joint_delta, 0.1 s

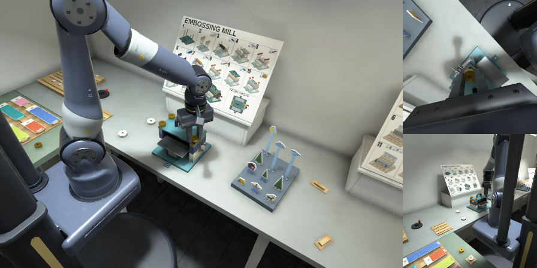R joints 35 17 107 0 56 86, 339 -193 115, 0 1 -100, -86 52 0, 25. Torso joints 454. Base. Camera -202 -535 702, 65 38 -66, 54 -84 5

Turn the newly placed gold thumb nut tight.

R498500500495500774490 B500500500
